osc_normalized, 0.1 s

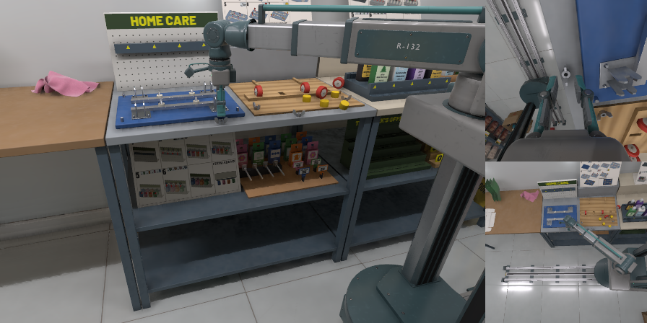R 559 -439 850, 0 0 -100, -13 -99 1, 30. Base. Camera 744 518 1202, -23 -84 -49, -97 25 1

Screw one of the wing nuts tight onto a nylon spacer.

[0.000, 0.000, -0.053, 0.000, 0.000, 0.021, 0.38, 0.000, 0.000, 0.000]
